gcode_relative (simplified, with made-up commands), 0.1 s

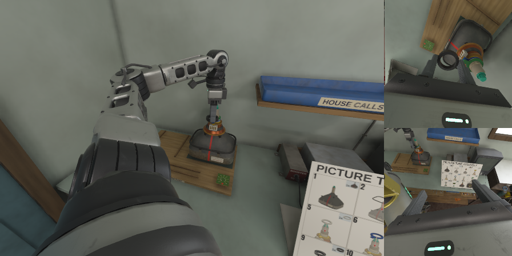R 211 -179 590, 57 61 -55, 81 -52 26, 110. L 370 535 285, 1 0 -100, 48 88 0, 49. Base. Head 66 31. Camera 76 82 547, 35 78 -51, 91 -41 0

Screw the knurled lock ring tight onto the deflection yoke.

T2 G91 G1 X9.3 Y13.3 Z14.2 A-0.1 B0.0 C3.9 S38.6
